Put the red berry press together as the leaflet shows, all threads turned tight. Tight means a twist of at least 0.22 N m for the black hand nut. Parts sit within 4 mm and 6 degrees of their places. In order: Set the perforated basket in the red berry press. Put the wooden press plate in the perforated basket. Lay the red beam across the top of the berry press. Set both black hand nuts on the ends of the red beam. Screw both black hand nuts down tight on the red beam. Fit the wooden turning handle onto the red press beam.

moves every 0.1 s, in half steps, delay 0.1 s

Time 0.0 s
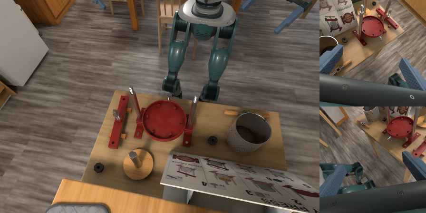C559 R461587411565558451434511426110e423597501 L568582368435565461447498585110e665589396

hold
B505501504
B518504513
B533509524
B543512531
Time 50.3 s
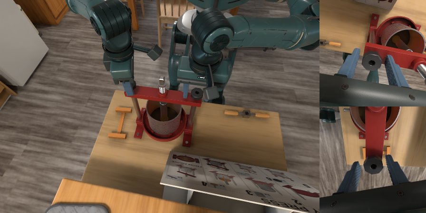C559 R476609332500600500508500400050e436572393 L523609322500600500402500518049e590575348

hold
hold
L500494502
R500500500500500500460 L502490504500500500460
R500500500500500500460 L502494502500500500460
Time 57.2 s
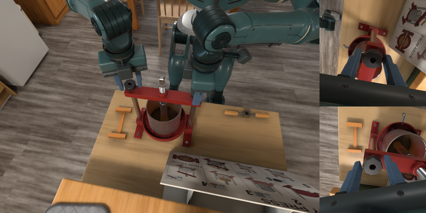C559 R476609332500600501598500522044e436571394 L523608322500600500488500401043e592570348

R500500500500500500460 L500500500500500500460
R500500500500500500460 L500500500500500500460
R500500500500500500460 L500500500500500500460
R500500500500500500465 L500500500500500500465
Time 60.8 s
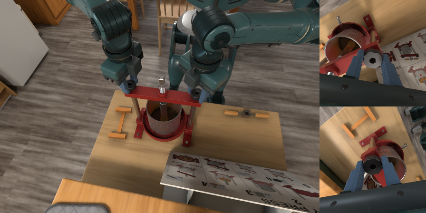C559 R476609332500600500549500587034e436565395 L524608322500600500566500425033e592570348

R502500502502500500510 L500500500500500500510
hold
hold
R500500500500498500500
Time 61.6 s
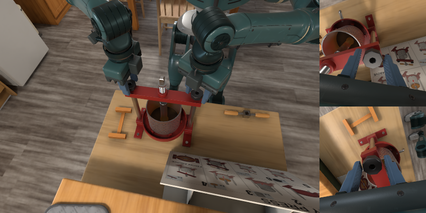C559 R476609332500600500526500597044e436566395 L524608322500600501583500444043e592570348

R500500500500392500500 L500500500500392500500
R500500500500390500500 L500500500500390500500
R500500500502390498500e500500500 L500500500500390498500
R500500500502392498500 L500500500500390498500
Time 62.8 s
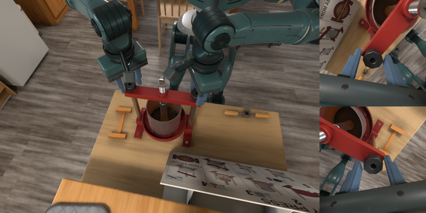C559 R476609332500600501422501437044e436569394 L524608322501600500467500594043e592570348

R500500500500390498500 L500500500500390500500
R500500500500390498500 L500500500500392500500
R500500500500392500500 L500500500500392498500
R500500500500392500500 L500500500500390498500e496504500
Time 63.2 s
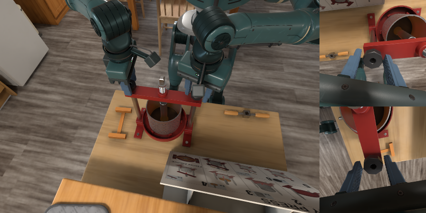C559 R476609332500600500494500400044e436570394 L524608322500600500408500539043e592570348

R500500500502390498500 L500500500500390500500
R500500500502390498500 L500500500500392500500
R500500500500390498500e500496500 L500500500500390500500
R500500500500392500500 L500500500500390498500
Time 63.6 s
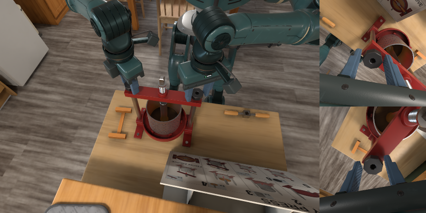C559 R476609332500600501571500429044e436571394 L524608322500600500410500457043e592571348

R500500500500392500500 L500500500502392498500
R500502500502390498500 L500500500500392500500
R500500500502398498500 L500500500500398500500
R500498500500438500500 L500500500500436500500
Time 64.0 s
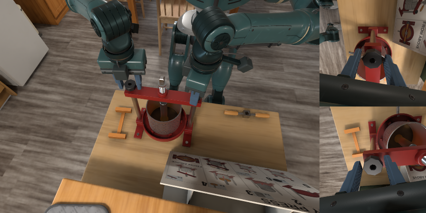C559 R476609332500600501600500504044e436571394 L524608322500600500470500405043e592571348

R500500500500478500500
hold
R500500500500502500460 L500500500500500500460
R500500500500502500460 L500500500500500500460
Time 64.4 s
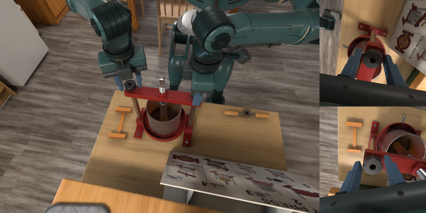C559 R476609332500600501597500523044e436571394 L523608322500600500488500401043e592570348

R500500500500500500460 L500500500500500500460
L500500500500500500465
R500500500500508500500 L500500500500508500500
R500500500500546502500 L500500500500548500500
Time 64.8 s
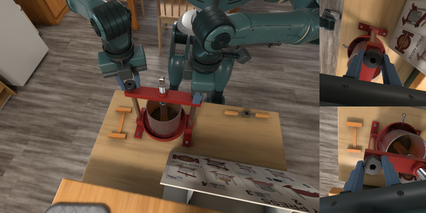C559 R476609332500600501598500521033e436571394 L523608322500600500488500401033e592570348

R500500500500588502500 L500500500500588500500
R500500500498606502500 L500500500500604500500
R500500500498610502500e498488504 L500500500500608500500
R500500500500608502500 L500500500500610502500
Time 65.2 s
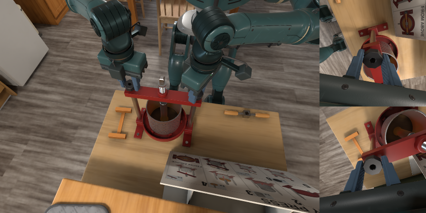C559 R476609332501600500590499457033e436571394 L523608322500600500430501429033e592570348

R500500500500608504500 L500500500500610502500
R498500500500610504500 L500500500500610500500
R498500500500610504500 L500500500500610502500
R498500502502610502500 L500500500500610502500
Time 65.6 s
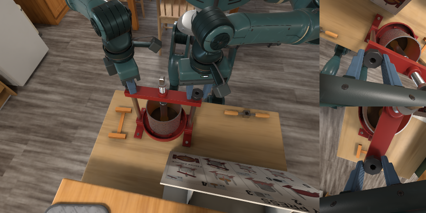C559 R476609332501600500529500404033e436570394 L524608322501600500400501505033e592570348

R498500502502610502500 L500500500500608502500
R498500502502610502500 L500500500500608502500
R498500502502608502500 L500500500500610502500
R498500502502610502500 L500500500502610502500
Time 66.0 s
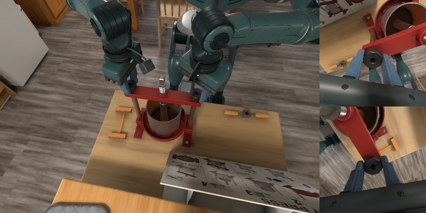C559 R476609332501600500448500414033e436570394 L524608322501600500436501577033e592570348

R498500502502610502500e500488502 L500500500502608502500
R498500502502610502500 L500500500502610502500
R500500504502610504500 L500500500502610502500
R500500504502608504500 L500500500502608502500
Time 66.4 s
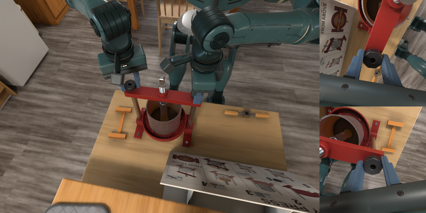C559 R476609332501600500402501482033e436568395 L524608322501600499515500599033e592570348

R500500504500608502500 L500500500502608502500
R500500504500610502500 L500500500502610502500
R500500504502610504500 L500500500502610500500
R500500504502608504500 L500500500502610500500
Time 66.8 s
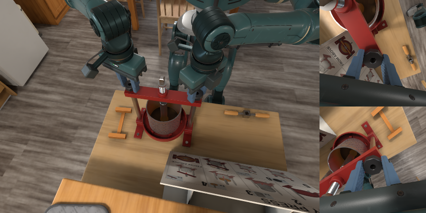C559 R476610332501600500421501561033e436568395 L524609322500600500584500555033e592570348

R500500502502608502500 L500500500502608500500
R500500502502610502500e502490500 L500500500500608500500
R502500502502610502500 L500500500500610500500
R502500502502608502500 L500500500500610500500
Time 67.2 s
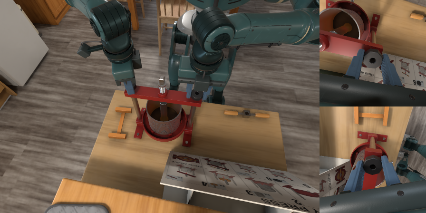C559 R476610332501600500492500600033e436567395 L524609322500600500597500475033e592570348

R502500502502600502500 L500500500500602500500e498508500
R500500502502564502500 L500500500500564500500
R500500502502522502500
hold
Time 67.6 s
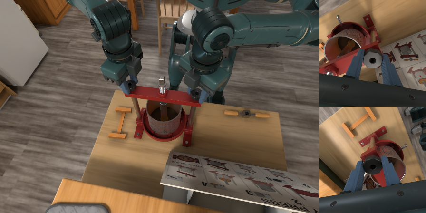C559 R476610332501600500549500587033e436566395 L524609322501600500566500425033e592571348

L500500500500500500500
R502500502502500500510 L500500500500500500510
hold
hold
hold
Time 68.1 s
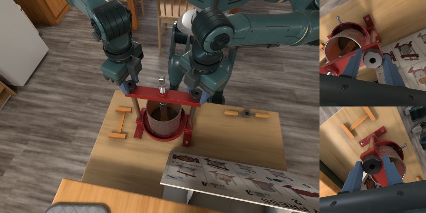C559 R476610332500600500549499587043e436566395 L524609322501600500566500425043e592571348

R498500498500492500500 L500500500500494500500
R498500498500454500500 L500500500500454500500
R500500500500412500500 L500500500500412500500
R500500500500394498500 L500500500500394500500
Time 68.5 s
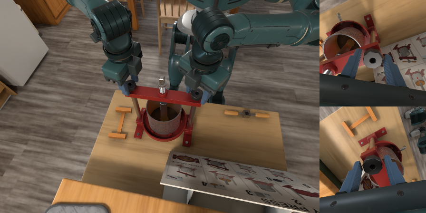C559 R476610332500600501535499594043e436566395 L523609322501600500577500436043e592571348

R500500500500392498500 L500500500500392500500
R500500500500390500500e502498498 L500500500500390500500
R500500500500390500500 L500500500500390500500
R500500500502390498500 L500498500500390500500
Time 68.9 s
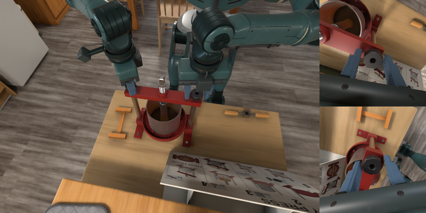C559 R476610332500600500455500589043e436567395 L523609322500600500599500513043e592571348

R500502500502392498500 L500500500500392498500
R500500500500392498500 L500500500502392498500
R500500500500390498500 L500500500500390500500
R500500500500390500500 L500500500500390500500
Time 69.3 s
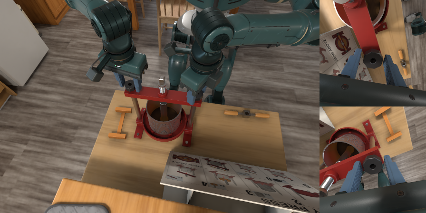C559 R476610332500600500404500527043e436568394 L523609322501600501557499582043e591571348

R500500500500390500500 L500500500500392500500
R500500500502392498500e502498498 L500500500500392500500
R500500500502392498500 L500500500500390498500
R500500500500390498500 L500500500500390498500
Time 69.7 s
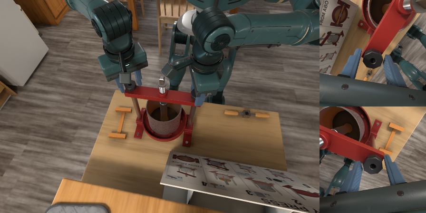C559 R476610332500600501416500446043e436569394 L523609322500600500478500597043e592571348

R500500500500390498500 L500500500500390500500
R500500500500392498500 L500500500500392500500
R500500500500392498500 L500500500500392498500
R500500500502390500500 L500500500500390498500
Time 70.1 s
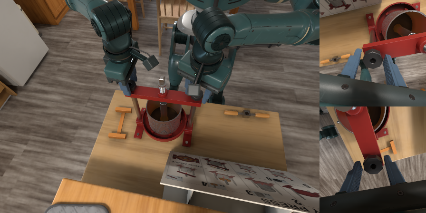C559 R476610332500600500484500401043e436570394 L523609322500600501412500548043e592571348

R500500500502390500500 L500500502500390500500
R500500500500390498500e500498500 L502500500500390500500
R500500500500390498500 L500500500500390498500
R500500500500392498500 L500500500500392498500
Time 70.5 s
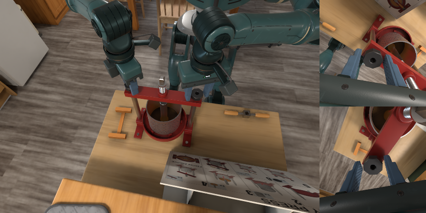C559 R476610332500600500563500422043e436571394 L524609322500600500406500467043e592571348

R500500500502392498500 L500500500500392500500
R500500500502392500500 L500500500500390500500e502508500
R500500500500398500500 L500500500500398500500
R500500500500436500500 L500500500502438500500
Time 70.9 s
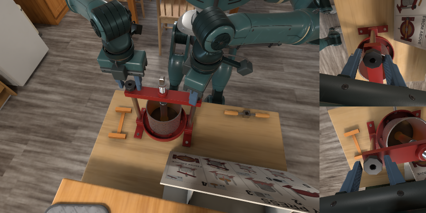C559 R476610332500600501600500494043e436571394 L524608322500600500461500408043e592571348

R500500500500478500500 L500500500502478500500
hold
R500500500500500500460 L500500500500502500460
R500500500500502500460 L500500500500502500460
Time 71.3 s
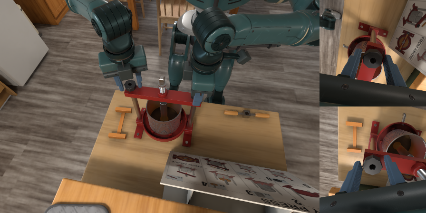C559 R476610332500600500597500523043e436572394 L524609322500600501489501401043e592571348

R500500500500502500460 L500500500500500500461
hold
R500500500500508500500 L500500500500508500500
R500500500500546500500 L500500500500546500500
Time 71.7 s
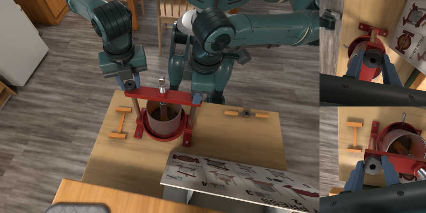C559 R476610332500600500598500522033e436572394 L524609322500600501488501401033e592571348

R500500500500588500500 L500500500498588500500
R500500500500606502500e498490504 L500500500498606500500
R500500500500608502500 L500500500500608502500
R500500500500608502500 L500500500500610502500
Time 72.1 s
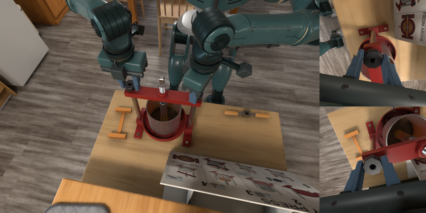C559 R476610332500600501594500467033e436571394 L524609322501600501438501422033e592571348

R500500500500610504500 L500500500500610502500
R498500500500610504500 L500500500500610502500
R498500502500610504500 L500500500500610502500
R498500502500610504500 L500500500500608502500
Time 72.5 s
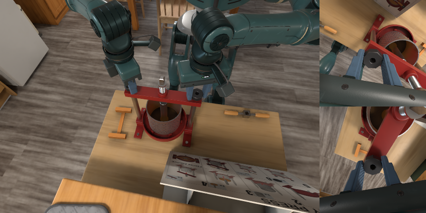C559 R476610332501600500539500408033e436570394 L524609322501600501400501494033e591571348

R498500502500608504500 L500500500500608504500
R498500502500610504500 L500500500502610504500
R498500502502610502500e500490502 L500500500502610502500
R498500502500610502500 L500500500502610502500
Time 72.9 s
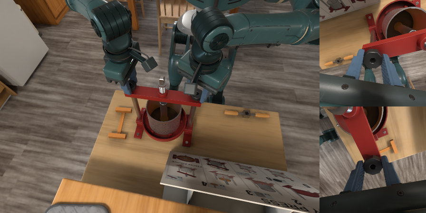C559 R476610332501600500458500409033e436570394 L524609322501600500429501570033e592571348

R498500502500610502500 L500500500502610502500
R500500502502608502500 L500500500502608502500
R500500502502610504500 L500500500502610502500
R500500504500610504500 L500500500502610502500
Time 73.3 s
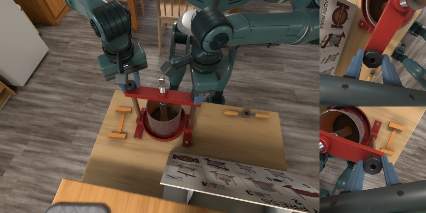C559 R476610332501600500404501471033e436569394 L524609322501600499504501600033e592571348

R500500504500608504500 L500500500504608502500
R500500504500608504500e500490502 L500500500502608502500
R500500502502610502500 L500500500502610500500
R500500502502610502500 L500500500502610500500
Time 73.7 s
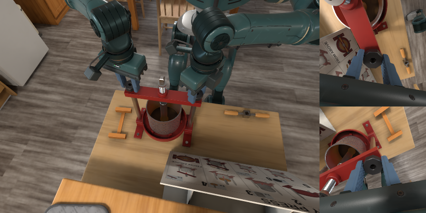C559 R476610332501600500414501551033e435568395 L524609322500600500577500564033e592571348

R500500502502610504500 L500500500502610500500
R500500502502610504500 L500500500502610500500
R500500502502608502500 L500500500500610500500
R500500502502608502500e504488498 L500500500500608502500
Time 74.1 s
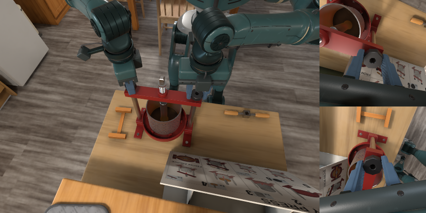C559 R476610332501600499482501598033e435567395 L524609322500600500599500485033e592571348

R502500502502602502500 L500500500500602502500
R502500502502564502500 L500500500500564502500
hold
hold
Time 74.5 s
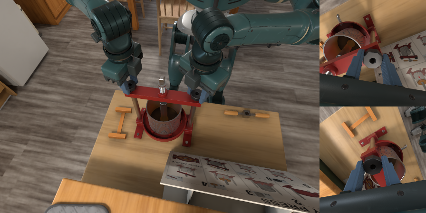C559 R476610332500600500548500588033e436565395 L524609322501600500567500426033e592571348

hold
R500500502502500500510 L500500500502500500510
hold
R500500500 L500500500500500502500
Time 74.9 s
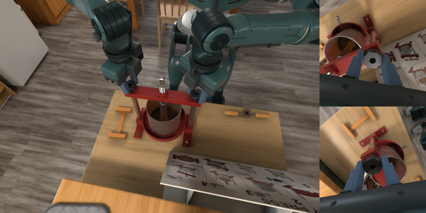C559 R476610332500600500549500587037e436565395 L524609322501600500566500425038e592570348

hold
R500500500500474500500 L500500500500476500500
R500500500500430500500 L500500500500430500500
R500500500500400498500 L500500500500400500500
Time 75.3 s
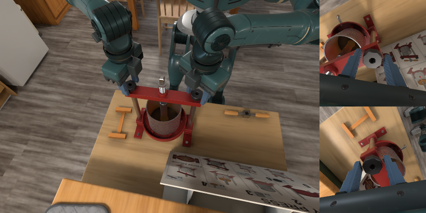C559 R476610332500600501542499591043e436566395 L524609322500600500571500430043e592571348

R500500500500392498500 L500500500500392500500e496506498
R500500500500392500500 L500500500500392498500
R500500500500392500500 L500500500500392498500
R500500500502390498500 L500500500500390500500
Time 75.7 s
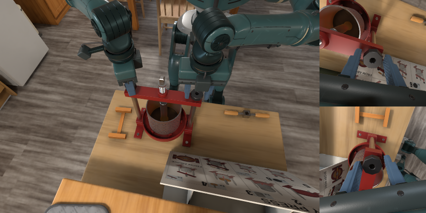C559 R476610332500600500465500594043e436567395 L524609322500600500600500502043e592571348

R500500500502390498500 L500500500500390500500
R500500500500390498500 L500500500500390500500
R500500500500390498500e500500500 L500500500500390500500
R500500500500392500500 L500500500500392500500
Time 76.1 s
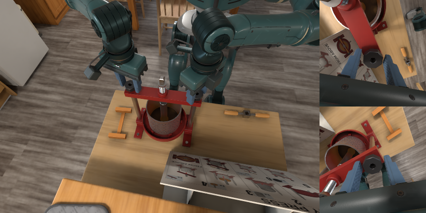C559 R476610332500600501407500536043e436569394 L524609322500600500565500576043e592571348

R500500500500392500500 L500500500500392500500
R500502500502390498500 L500500500500390498500
R500500500502392498500 L500500500500390498500
R500500500500392498500 L500500500500392500500
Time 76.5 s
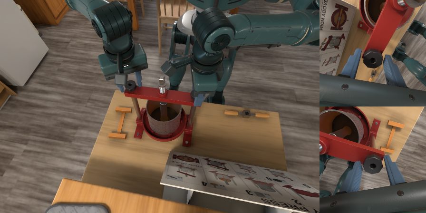C559 R476610332500600501411500455043e436569394 L524609322500600500487500599043e592571348

R500500500500390498500 L500500500500392500500
R500500500500390498500e500498500 L500500500500392500500
R500500500500390498500 L500500500500390500500
R500500500500392498500 L500500500500390498500
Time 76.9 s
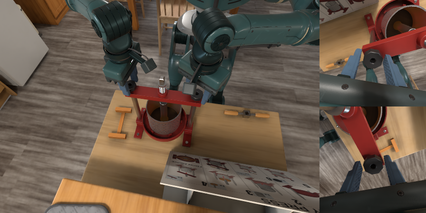C559 R476610332500600500474500404043e436570394 L523609322500600500418500557043e592571348

R500500500502392500500 L500500500500390498500
R500500500502390500500 L500500500500390500500
R500500500500390498500 L500500500500390500500
R500500500500392498500 L500500500500392500500
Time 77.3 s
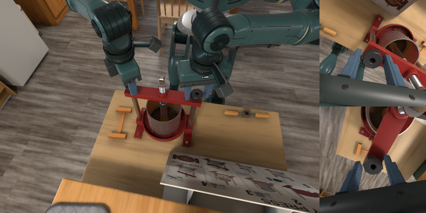C559 R476610332500600501554501416043e436571394 L524609322500600500403500477043e592571348

R500500500500392498500 L500500500500392500500
R500500500502390500500e502498498 L500500500502390500500
R500500500502390500500 L500500500502392498500e494506500
R500500500500416498500 L500500500500418498500
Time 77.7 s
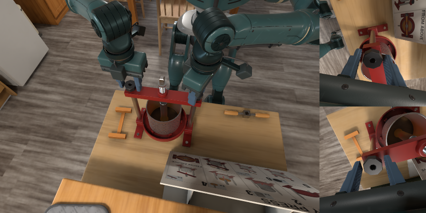C559 R476610332500600501599500484043e436571394 L524609322500600500452500412043e592571348

R500502500500460498500 L500500500500460500500
hold
hold
R500500500500502502460 L500502500500500500460
